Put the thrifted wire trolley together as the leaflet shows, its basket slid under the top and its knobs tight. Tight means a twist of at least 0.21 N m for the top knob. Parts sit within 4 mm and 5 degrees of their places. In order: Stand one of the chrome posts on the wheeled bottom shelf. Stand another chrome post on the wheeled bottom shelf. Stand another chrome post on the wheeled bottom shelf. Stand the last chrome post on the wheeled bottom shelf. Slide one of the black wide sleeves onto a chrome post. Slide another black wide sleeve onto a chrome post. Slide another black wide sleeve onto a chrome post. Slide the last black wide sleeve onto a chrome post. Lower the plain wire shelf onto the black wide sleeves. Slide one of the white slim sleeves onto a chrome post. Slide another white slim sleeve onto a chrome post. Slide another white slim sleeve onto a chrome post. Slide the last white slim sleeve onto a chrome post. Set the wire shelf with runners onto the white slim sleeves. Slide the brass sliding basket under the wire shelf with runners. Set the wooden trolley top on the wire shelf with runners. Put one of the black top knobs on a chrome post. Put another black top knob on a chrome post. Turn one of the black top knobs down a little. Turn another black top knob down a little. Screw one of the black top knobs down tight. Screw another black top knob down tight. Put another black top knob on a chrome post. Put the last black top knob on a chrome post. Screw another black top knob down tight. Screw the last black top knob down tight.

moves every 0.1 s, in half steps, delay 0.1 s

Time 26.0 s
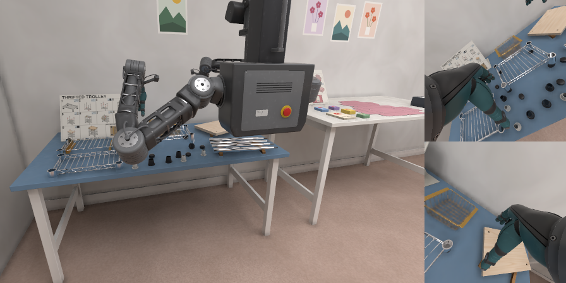C519 R479564636500600499470501595096t515488623i521606624m504606625r487607622e577517598 L418565530500600499530499405096t515512623i521394624m504394625r487393622e434573437

hold
R500498500 L500498500
R500490500e500490500 L500490500e500490500
R500478500e500478500 L500478500e500478500
R500466500e500466500 L500468500e501466498
R500458500e500460500 L500460500e500460500
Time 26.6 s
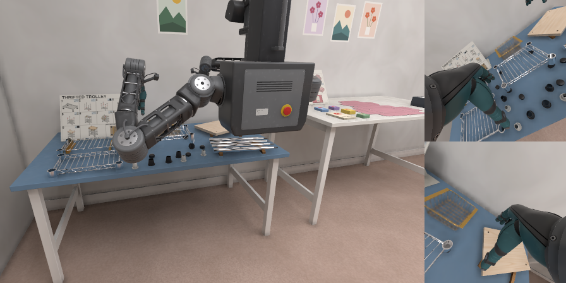C519 R479562636500600499470501595096t515488623i521606624m504606625r487607622e577515598 L418563530500600499530499405096t515512623i521394624m504394625r487393622e434571437

R500450500e500454500 L500450500e496454502
R499444502e498450499 L500442500e492450505
R499448502e498452499 L500448500e496452502
R500454500e500454500 L500454500e500454500
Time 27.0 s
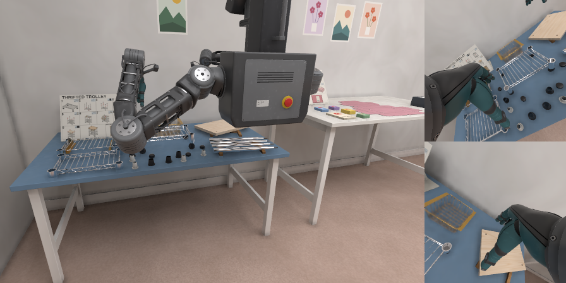C519 R479552636500600500470501595096t515488623i521606624m504606625r487607622e577506597 L418553530500600499530499405096t515512623i521394624m504394625r487393622e433562438

R501458498e502456501 L500458500e501456498
R500456500e500456500 L500456500e499456502
R500456500e500456500 L500456500e500456500
R500454500e500454500 L499454502e500456500
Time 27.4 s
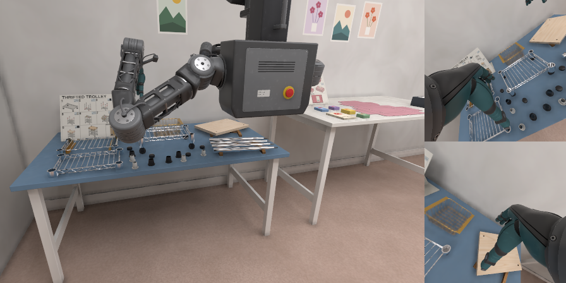C519 R479543636500600500470501595096t515488623i521606624m504606625r487607622e577497597 L418544530500600499530499405096t515512623i521394624m504394625r487393622e433553438

R500454500e500454500 L500454500e500454500
R500456500e500454500 L500456500e500454500
R500456500e500456500 L500456500e500456500
R500458500e500456500 L500458500e501456498
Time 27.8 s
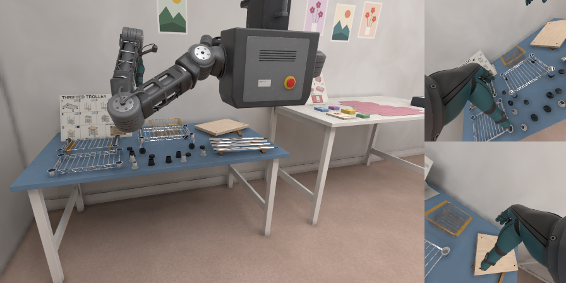C519 R479534636500600500470501595096t515488623i521606624m504606625r487607622e577488597 L418535530500600499530499405096t515512623i521394624m504394625r487393622e433544438

R500456500e500456500 L500456500e500456500
R500456500e500456500 L500456500e500456500
R500454500e500456500 L500454500e499456502
R500456500e500456500 L500456500e500456500
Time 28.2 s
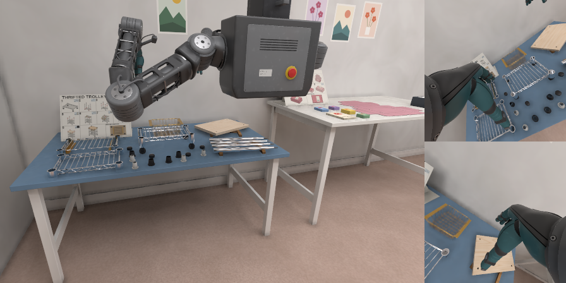C519 R479525636500600500470501595096t515488623i521606624m504606625r487607622e577479597 L418526530500600499530499405096t515512623i521394624m504394625r487393622e433535438

R500456500e500456500 L500456500e500456500
R500458500e500456500 L500458500e501456498
R500458500e500458500 L500458500e501458498
R500458500e500458500 L500458500e503458499
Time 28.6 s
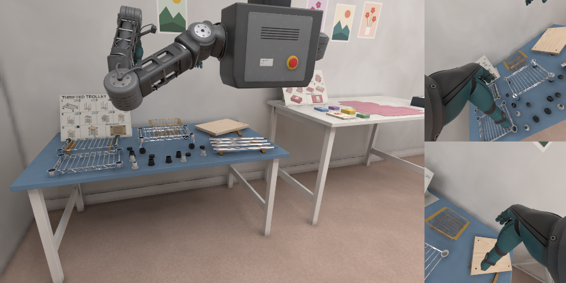C519 R479516636500600500470501595096t515488623i521606624m504606625r487607622e577470597 L418518530500600499530499405096t515512623i521394624m504394625r487393622e433526438

R500460500e502458501 L500460500e504458498
R500468500e501460503 L500468500e509460493
R500480500e502472501 L500480500e508472495
R500490500 L500490500
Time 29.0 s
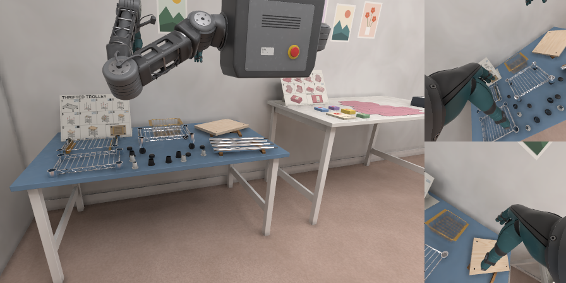C519 R479508636500600500469501595096t515488623i521606624m504606625r487607622e577462598 L418510530500600499530499405096t515512623i521394624m504394625r487393622e433518437

hold
hold
hold
hold
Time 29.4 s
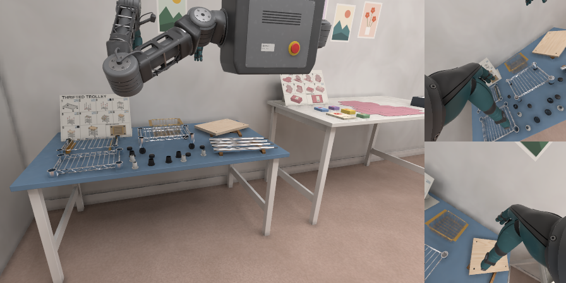C519 R479507636500600499470501595096t515488623i521606624m504606625r487607622e577460598 L418509530500600499530499405096t515512623i521394624m504394625r487393622e434516437

hold
B500506506
B500519517
B500535532
B501550544
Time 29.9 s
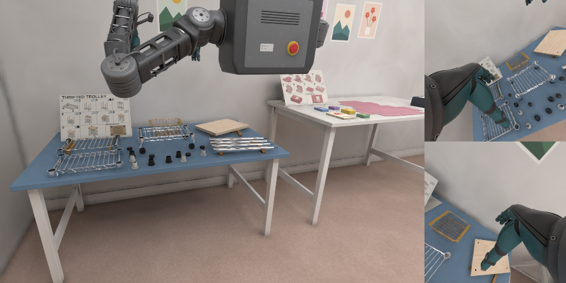C519 R472507633501600500467501594096t515488623i521606624m504606625r487607622e573460597 L414509525500600499533499406096t515512623i521394624m504394625r487393622e432516434

L493496496 B503559552
B505562555
B506560553
B507552547
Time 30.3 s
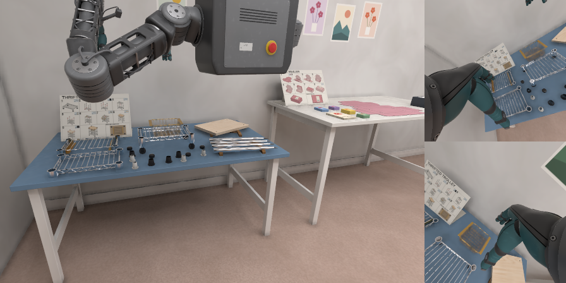C519 R429507614500600500454501589096t515488623i521606624m504606625r487607622e538460593 L388508498500600499546499411096t515512623i521394624m504394625r487393622e421516413

B508540537
B506524523
hold
hold
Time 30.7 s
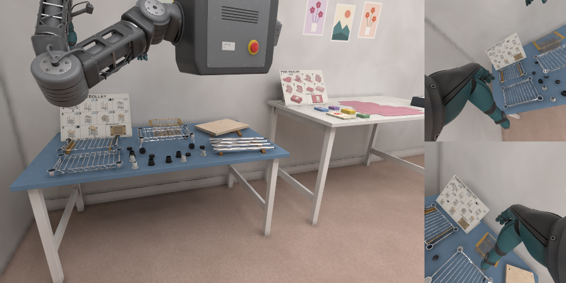C519 R403507600500600500446500584096t515488623i521606624m504606625r487607622e510460588 L372508481500600499554500416096t515512623i521394624m504394625r487393622e413516396

hold
hold
hold
hold
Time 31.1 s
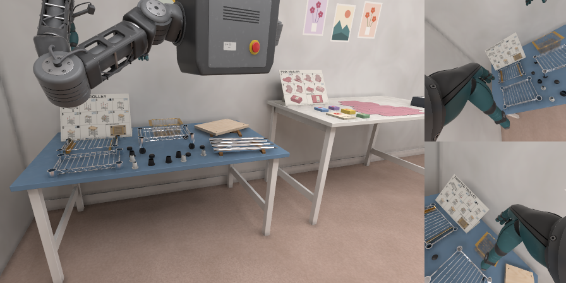C519 R405507600500600500446501584096t515488623i521606624m504606625r487607622e510460588 L374508482500600499554499416096t515512623i521394624m504394625r487393622e413516396

hold
hold
hold
hold
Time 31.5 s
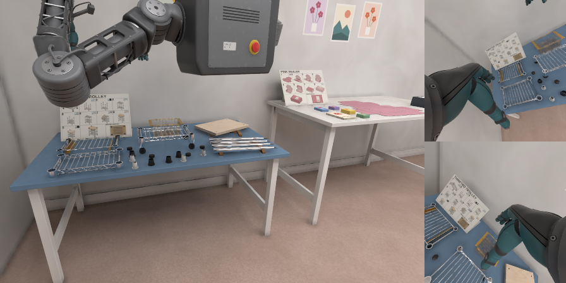C519 R405507600500600500446501584096t515488623i521606624m504606625r487607622e510460588 L374508482500600499554499416096t515512623i521394624m504394625r487393622e413516396

R500504497496502501500
R499512493489504505500
R497520489481506510500
R496528482473510515500e514518514
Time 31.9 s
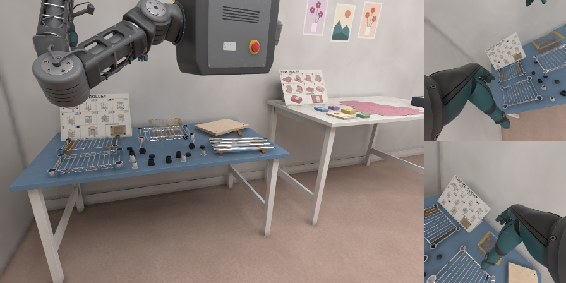C519 R404509599498600495447503585096t515488623i521606624m504606625r487607622e510461589 L374508482500600499554499416096t515512623i521394624m504394625r487393622e413516396

R495534474463514519500e520522517
R495538469450518523500e525532523
R495538466442524526500e531542526
R496536462432530527500e535550527
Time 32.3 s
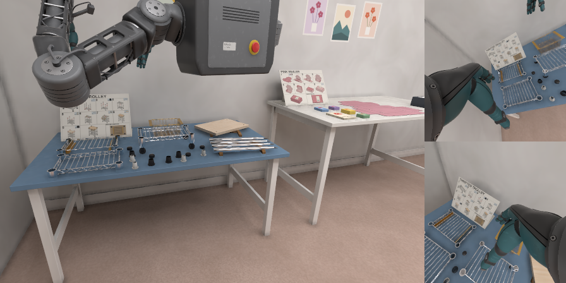C519 R403515593483593469455521587096t515488623i521606624m504606625r487607622e514466592 L374508482500600499554499416096t515512623i521394624m504394625r487393622e413516396

R498532463425536529500e541552528
R501524466413544528500e550560529
R503514475406552527500e553564526
R507506485396558525500e562570524
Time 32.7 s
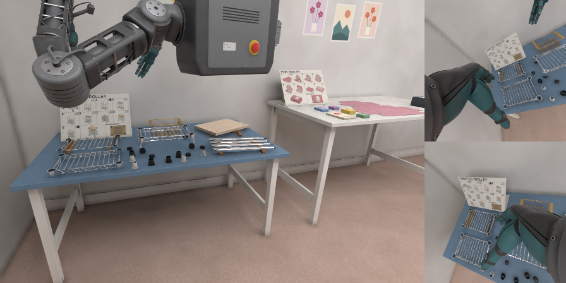C519 R401519584454560435470559575096t515488623i521606624m504606625r487607622e522476598 L374508482500600499554499416096t515512623i521394624m504394625r487393622e413516396

R513498502391562522500e569572519
R521494522382566519500e576572515
R529496544375570515500e582572510
R541502566368574511500e589574503
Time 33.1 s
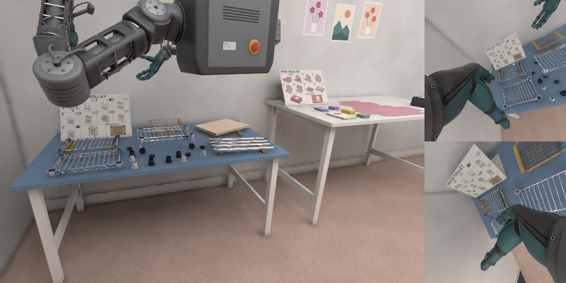C519 R402517586419499441482596523096t515488623i521606624m504606625r487607622e535490602 L374509482500600499554499416096t515512623i521394624m504394625r487393622e413516396

R555512586364576506500e592568497
R572526600363576505500e596564490
R586544612360576505500e601558483
R603564615358576506500
